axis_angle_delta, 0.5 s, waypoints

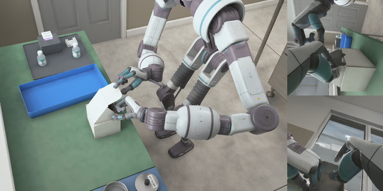R 581 185 229, 93 22 -29, 31 -4 95, 20, tips 21 30 154, 22 87 155, 9 55 93. L 636 242 139, 70 -40 -59, 31 92 -25, 0, tips 22 -47 153, 25 -66 154, 9 -56 79. Base. Camera 1002 1073 1234, -36 -58 -73, -87 48 5

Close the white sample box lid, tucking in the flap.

right position: 1.1 0.8 -0.5; rotation: -0.38 -0.32 -0.87 1.3; gripper: 0.7; thumb: 0.0 1.0 0.0; index: 0.1 -0.9 0.0; middle: 0.0 0.0 0.0
left position: 0.0 0.0 -0.1; rotation: -0.59 -0.02 -0.80 0.1; thumb: 0.0 0.3 0.0; index: 0.0 -0.3 0.0; middle: 0.0 0.0 0.1
base: 0.0 0.0 0.0
